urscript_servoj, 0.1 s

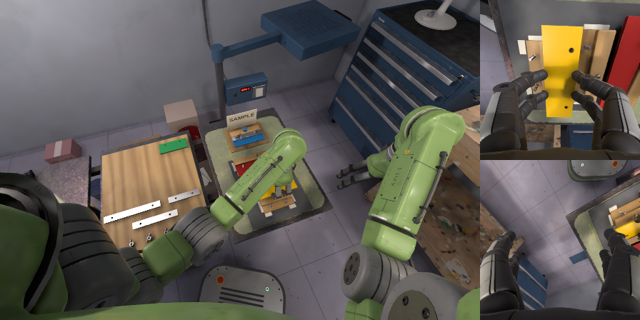R joints 18 -31 96 51 111 158 3, 433 -312 204, 0 0 -100, 0 100 0, 126, tips 18 -74 147, 18 74 147, -18 74 147, -18 -74 147. L joints -35 -4 54 55 48 -132 -67, 444 -58 76, 0 0 -100, 87 49 0, 34, tips 18 24 145, 18 -26 145, -18 -26 145, -18 26 146. Torso joints 748. Base. Camera 101 10 780, 52 9 -85, 17 -99 0
servoj([0.3110, -0.5459, 1.6826, 0.8963, 1.9368, 2.7621, 0.0556]) # right
rq_move(0) # right
set_thumb([0.018, -0.074, 0.147]) # right
set_index([0.018, 0.074, 0.147]) # right
set_middle([-0.018, 0.074, 0.147]) # right
set_ring([-0.018, -0.074, 0.147]) # right
servoj([-0.6160, -0.0752, 0.9406, 0.9659, 0.8418, -2.3093, -1.1734]) # left
rq_move(187) # left
set_thumb([0.018, 0.024, 0.145]) # left
set_index([0.018, -0.026, 0.145]) # left
set_middle([-0.018, -0.026, 0.145]) # left
set_ring([-0.018, 0.026, 0.146]) # left
set_torso([0.748])
set_base([0.000, 0.000, 0.0000])

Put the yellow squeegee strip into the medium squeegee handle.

servoj([0.3106, -0.5444, 1.6816, 0.8956, 1.9368, 2.7619, 0.0562]) # right
servoj([-0.5905, -0.0488, 0.9199, 0.9540, 0.8349, -2.2989, -1.2059]) # left
rq_move(217) # left
set_thumb([0.018, 0.006, 0.138]) # left
set_index([0.018, 0.004, 0.133]) # left
set_middle([-0.018, 0.005, 0.132]) # left
set_ring([-0.018, -0.005, 0.132]) # left
